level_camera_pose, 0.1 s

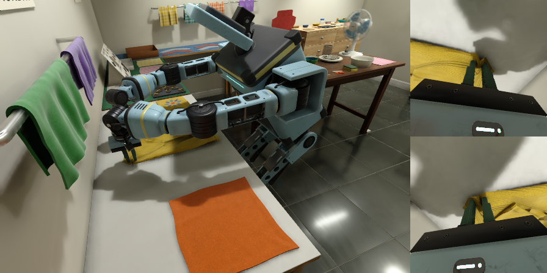R -382 552 799, 4 99 -12, 94 1 34, 16. L -335 552 671, -3 99 11, -94 1 -33, 16. Base. Camera 1349, -3 56 83, 100 5 0
R404638450504599488594501534016 L416638418497599511406501467016 B500500500

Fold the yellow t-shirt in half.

R405639450504599488594500534012 L417639418498599512406502467012
